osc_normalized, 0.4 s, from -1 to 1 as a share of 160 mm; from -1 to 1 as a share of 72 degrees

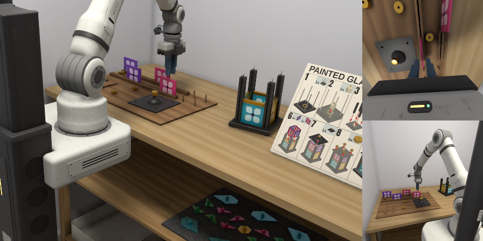R 578 135 113, 0 0 -100, 100 -1 0, 17. Base. Camera -669 -1005 626, 70 60 -39, 67 -74 6

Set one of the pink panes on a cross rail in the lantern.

[-0.004, -0.002, -0.165, 0.000, 0.000, 0.000, 0.69, 0.000, 0.000, 0.000]
